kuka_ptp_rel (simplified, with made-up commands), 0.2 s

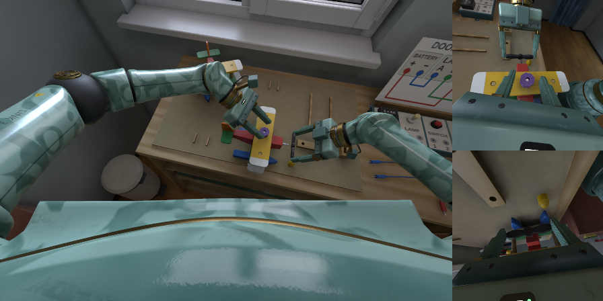R joints 8 55 -29 107 101 -66 -42, 366 -235 874, 14 63 -77, -98 22 0, 91. L joints 70 11 -95 70 -68 59 -100, 395 -114 942, -38 -73 -57, -89 46 0, 49. Torso joints 405. Base. Camera 104 -1 1419, 41 0 -91, 0 -100 0

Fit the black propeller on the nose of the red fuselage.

R: GRIP(80.8)
L: PTP_REL {A1 -1.08, A2 -0.84, A3 -0.12, A4 -1.44, A5 -0.09, A6 -0.22, A7 -0.95}
